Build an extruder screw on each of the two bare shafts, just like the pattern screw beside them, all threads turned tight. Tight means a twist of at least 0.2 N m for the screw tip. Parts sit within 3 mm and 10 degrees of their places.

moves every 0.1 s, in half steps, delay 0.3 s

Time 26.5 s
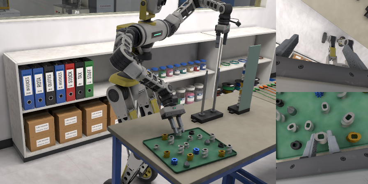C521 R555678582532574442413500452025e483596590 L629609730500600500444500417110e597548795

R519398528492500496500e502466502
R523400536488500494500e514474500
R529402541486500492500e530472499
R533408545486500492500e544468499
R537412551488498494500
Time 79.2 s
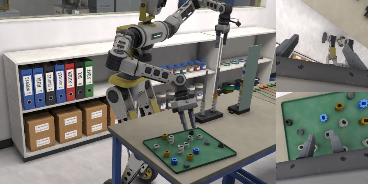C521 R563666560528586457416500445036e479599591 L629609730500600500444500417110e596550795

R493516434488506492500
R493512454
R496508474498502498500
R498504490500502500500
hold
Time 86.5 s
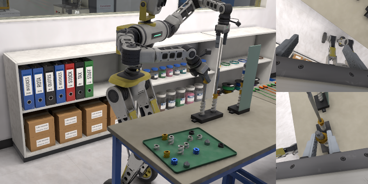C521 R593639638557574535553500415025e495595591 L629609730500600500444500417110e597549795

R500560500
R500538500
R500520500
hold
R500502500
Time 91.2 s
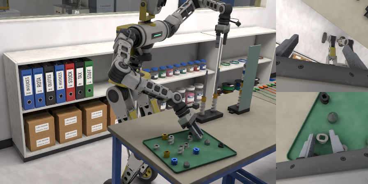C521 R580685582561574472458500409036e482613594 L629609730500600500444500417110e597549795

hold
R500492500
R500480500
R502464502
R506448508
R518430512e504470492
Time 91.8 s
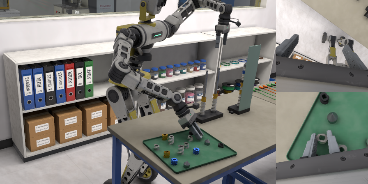C521 R580684582561574472458500409025e482612593 L629609730500600500444500417110e597549795

R532418517500502500500e518470492
R540414523500504500500e528474493
R541412529500506500500
R537410533500506500500
R533414537500508500500
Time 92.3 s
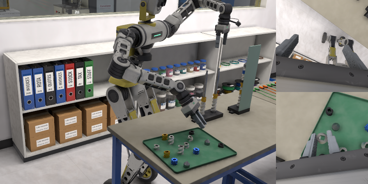C521 R585667585560574471457500410025e484605592 L629609730500600500444500417110e597549795

R529414543500508500500
R525416548500508500500e542468499
R519418554500508500500e544466501
R515420560500508500500
R511426566500508500500
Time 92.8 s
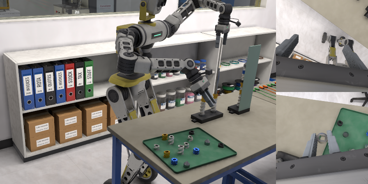C521 R594643595558574467451500413025e494599591 L629609730500600500444500417110e597549795

R509430570500508500500
R505438576500506500500
R504444582
R504454588
R504464594
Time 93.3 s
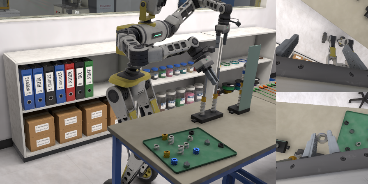C521 R597623612556574463445500417025e508591594 L629609730500600500444500417110e597549795

R506480590
R508494580e559482535
R509504562
R509506544
R506506526
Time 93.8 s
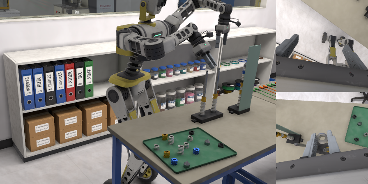C521 R598614636556574463444500417025e525586602 L629609730500600500444500417110e597549795

hold
hold
hold
hold
R530502513
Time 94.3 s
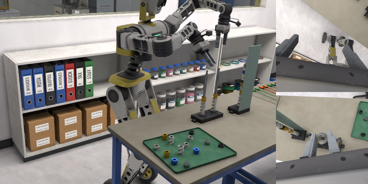C521 R600615645556574463444500417025e530585605 L629609730500600500444500417110e597549795

R557504527
R555506527
R536508517
R516510508
R506514502500500500500
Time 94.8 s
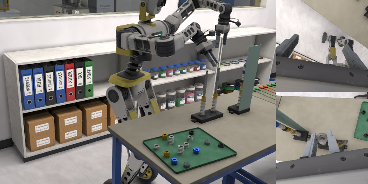C521 R606615647555574463444500417025e535585609 L629609730500600500444500417110e597549795

R500518500
R500522500
R500526500
R500534500
R498544500
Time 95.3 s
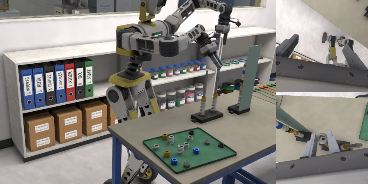C521 R611619649555574462444500417025e538588612 L629609730500600500444500417110e597549795

R498554500
R500566500
R500576500
R500580500
R500578500
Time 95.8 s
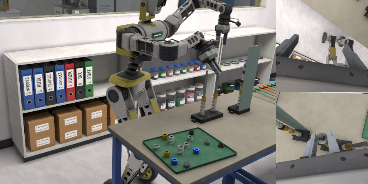C521 R611631649556574463444500417025e538595612 L629609730500600500444500417110e597549795

R498564500
R498548500
R500532500e500508502
R500518500
R500506500
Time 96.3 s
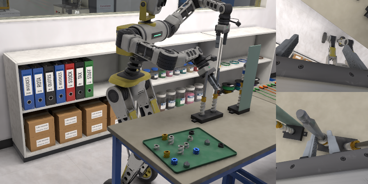C521 R611650649556574463444500417025e537604613 L629609730500600500444500417110e597549795

hold
hold
R500500500500500500511
hold
hold
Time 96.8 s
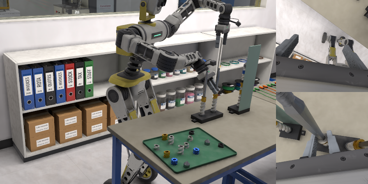C521 R611654649556574463444500417025e537605613 L629609730500600500444500417110e597549795

hold
R496498502
R486490508
R472478517
R450472515
R432474507500502500500
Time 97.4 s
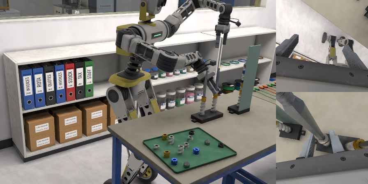C521 R610653650555574463444500417036e537604613 L629609730500600500444500417110e597549795

R418482490502504502500
R407490472504504506500
R405500458508504514500
R409508448514506522500
R419516436519506528500e403484448
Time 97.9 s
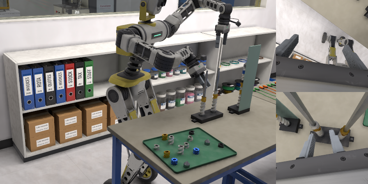C521 R593647651554575463443500418036e529603605 L629609730500600500444500417110e597549795

R429520427521506530500
R440522419520506526500
R452526413516506522500
R464526407512506518500
R472528407508506512500
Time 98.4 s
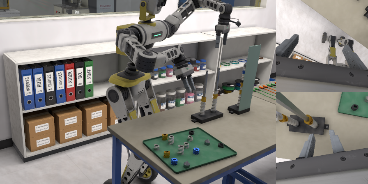C521 R572651634535589473439500421036e503600593 L629609730500600500444500417110e597549795

R480528404504506504500
R488530400498506498500
R494530398492506490500
R498530398486506484500
R502528398480506480500e460498503
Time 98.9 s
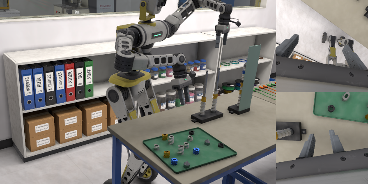C521 R563658609524595479435500424036e483600591 L629609730500600500444500417110e597549795

R504528398478504476500
R504528400476504474500
R500530404478504474500
R498528414482504480500
R495524428486504486500
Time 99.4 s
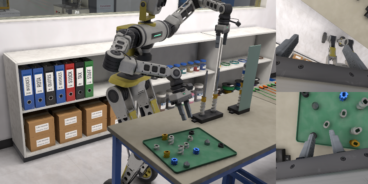C521 R564665584536587466432500427036e474600592 L629609730500600500444500417110e597549795

R491518450
R489512468
R494506484
hold
hold
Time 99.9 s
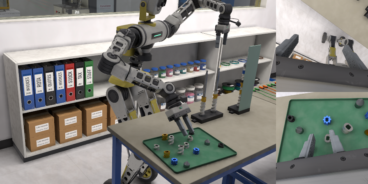C521 R562672562547575453429500429036e470603593 L629609730500600500444500417110e597549795

hold
R502522500
R502542500
R500552502
R500546500
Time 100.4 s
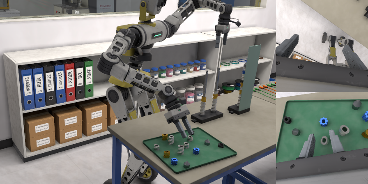C521 R562675561547574453429500429036e470604593 L629609730500600500444500417110e597549795

R500534500
R500520500e508504500
R500510500e504500500
Re502498500
hold
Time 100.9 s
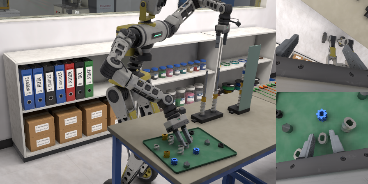C521 R562685561547574453429500429036e473608593 L629609730500600500444500417110e597549795

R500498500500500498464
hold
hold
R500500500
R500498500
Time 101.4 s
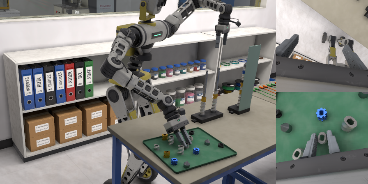C521 R562685561548574453429500429024e474608593 L629609730500600500444500417110e597549795

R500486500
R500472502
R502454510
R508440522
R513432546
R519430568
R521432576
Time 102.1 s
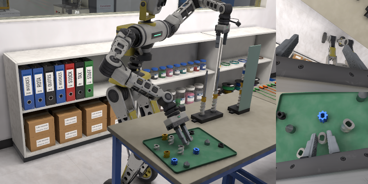C521 R562678562548574453429500429025e471605593 L629609730500600500444500417110e597549795

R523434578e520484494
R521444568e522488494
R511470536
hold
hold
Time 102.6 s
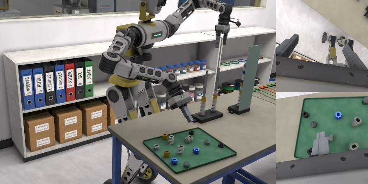C521 R567659581548574453429500429000e473601592 L629609730500600500444500417110e597549795

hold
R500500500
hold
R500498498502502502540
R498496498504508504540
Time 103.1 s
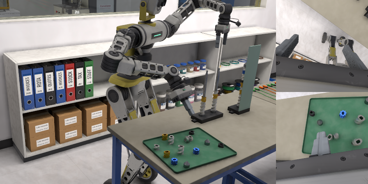C521 R568657583548574453429500429000e473601592 L629609730500600500444500417110e597549795

R496496494506514508534
R494498490510518512500
R494500488516522514500
R492502488520526514500
R492504488520528514500
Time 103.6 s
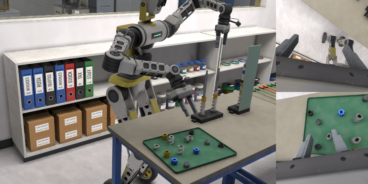C521 R567657582541578452424500435046e477601591 L629609730500600500444500417110e597549795

R492508488520530514500
R492508490522530512500
R494508490522530510500
R494508490522530510500
R494508492524528508500
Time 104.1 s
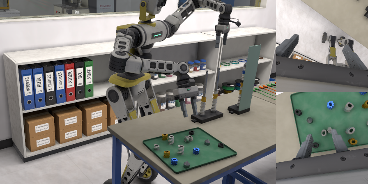C521 R565658579521589459412500453046e483601591 L629609730500600500444500417110e597549795

R494508494524528506500
R494510494524528506500
R496510494524530504500
R496510494524530502500
R496510494524528502500
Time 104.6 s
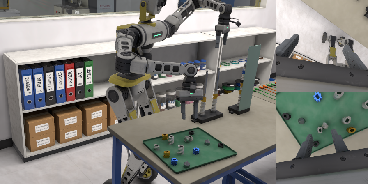C521 R564660577504598479402500481046e490602591 L629609730500600500444500417110e597549795

R496510496526528500500
R498510498526530498500
R498510496524530498500
R498510496524528496500
R498510496524528494500
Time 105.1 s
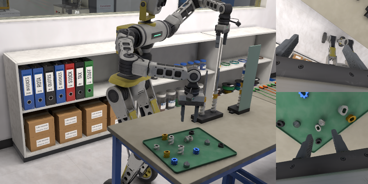C521 R562663576500600502400500509046e492604592 L629609730500600500444500417110e597549795

R498512496524530494500
R500510496522530492500
R498512498522528490500
R498512496522528488500
R500514496522528488500
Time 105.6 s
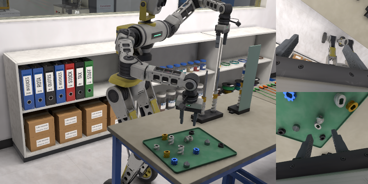C521 R562666575509597523407500536046e492606592 L629609730500600500444500417110e597549795

R502512498522530488500
R500512498520530486500
R500514498520528484500
R502514498518526484500
R502514498514524486500
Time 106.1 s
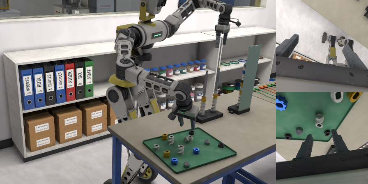C521 R562669574528588537420500560046e486610593 L629609730500600500444500417110e597549795

R500512500512520488500
R500508500508514490500
R500506500504508494500
hold
hold
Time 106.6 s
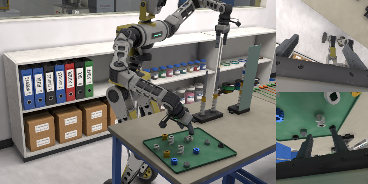C521 R562673574547578541435500576046e480614594 L629609730500600500444500417110e597549795

hold
R500522500
R502542500
R502552502
R500546500
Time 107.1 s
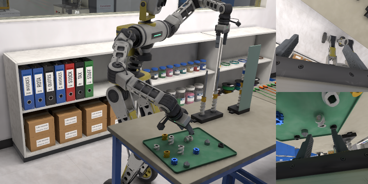C521 R562673574550577540437500577046e480614594 L629609730500600500444500417110e597549795

R498536500
R500522500
R500510500
hold
hold
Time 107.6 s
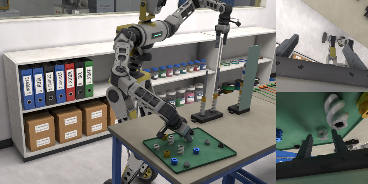C521 R562685574550577541436500577046e484619596 L629609730500600500444500417110e597549795

R500500500500500500460
R500500498500500500460
R500500500500500500471
R500500500
R500498500
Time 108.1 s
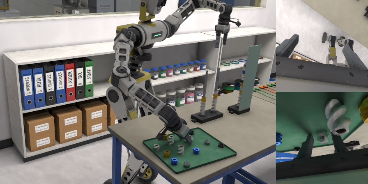C521 R562686574550577541436500577029e484619596 L629609730500600500444500417110e597549795

R500488500
R500474500
R500452500
R500438500
R500454500502500500500
hold
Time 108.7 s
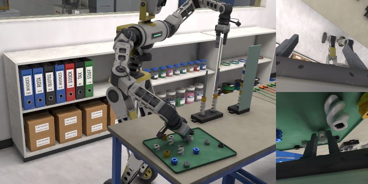C521 R562682574550577540437500577024e482617595 L629609730500600500444500417110e597549795

hold
hold
R500494500496496504500
R500488500492492506500
R502480500490486510500
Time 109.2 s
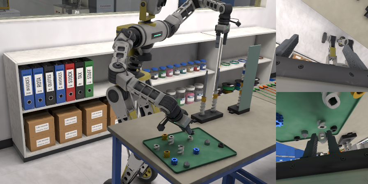C521 R562674574550576541437500577024e480614594 L629609730500600500444500417110e597549795

R500478502488482514500
R504476504484478516500e528474491
R506478504482474516500
R508478506480472516500
R510482506478474516500
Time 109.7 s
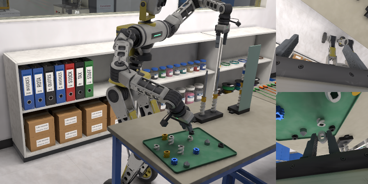C521 R563671574540583540430500571024e483612593 L629609730500600500444500417110e597549795

R512484506478476514500
R512486506478476512500
R516488510476474512500
R518490510476474512500
R520492510476474510500
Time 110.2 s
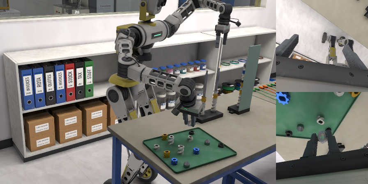C521 R565665575518594530415500552024e491606592 L629609730500600500444500417110e597549795

R520496512476474508500
R524496514476474506500
R526498513478470506500
R518498508486446502500
R506500504494420500500
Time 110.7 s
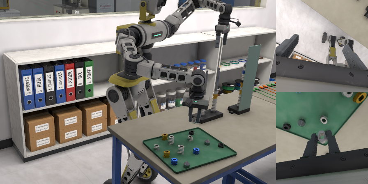C521 R570663578503599511405500530024e499603593 L629609730500600500444500417110e597549795

R500500500500408498500
R500500500500406500500
R500500500500406500500
R500500500500404500500
R500500500500404500500
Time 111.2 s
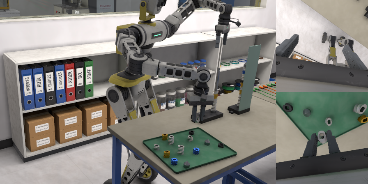C521 R573663580500600500407500464024e503602593 L629609730500600500444500417110e597549795

R502500500500410498500
R512500506496436488500
R524502512492462478500
R526502515493474472500
R526504513495476472500
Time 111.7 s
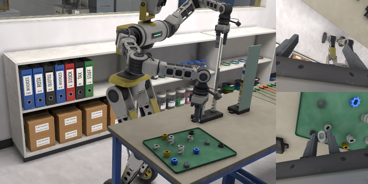C521 R574663580500600500459500409024e503602593 L629609730500600500444500417110e597549795

R522506512495478472500
R522506512495478470500
R520508512497478470500
R518512510499476470500
R516514508501476470500
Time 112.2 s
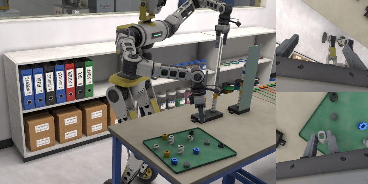C521 R580664583524597497487500401024e495604592 L629609730500600500444500417110e597549795

R514514508501478470500
R512516508503478472500
R510518508503476472500
R508520506505476472500
R506522504505478472500
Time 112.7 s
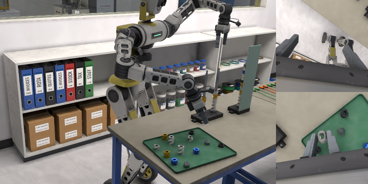C521 R585667586550586504508500400024e487608592 L629609730500600500444500417110e597549795

R506522504505480474500
R504520504506482478500
R502516502504488484500
R500516500504492490500
R500528500
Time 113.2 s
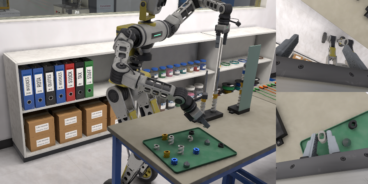C521 R587673587569569522530500405024e483617595 L629609730500600500444500417110e597549795

R500542500
R500540502
R500532500
R500522500
R500516500
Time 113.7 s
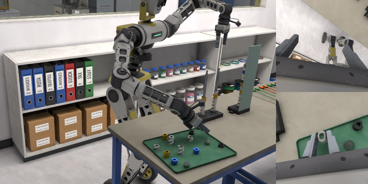C521 R587680587572564527535500406024e484622597 L629609730500600500444500417110e597549795

hold
hold
hold
R500500500500498500522
hold
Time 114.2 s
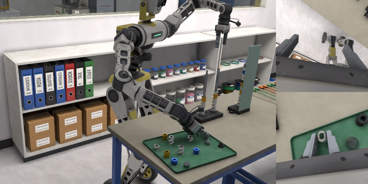C521 R587685587572564527535500406024e486625599 L629609730500600500444500417110e597549795

hold
hold
R500494500
R500488500
R500476500
R500462500
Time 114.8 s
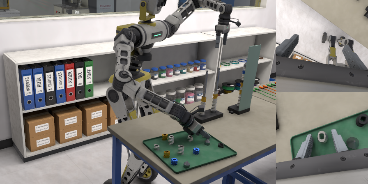C521 R587685587571564528536500407046e486625599 L629609730500600500444500417110e597549795

R498454500e486468486
R500452500
R500464500
R500484500
R500496500500500500500
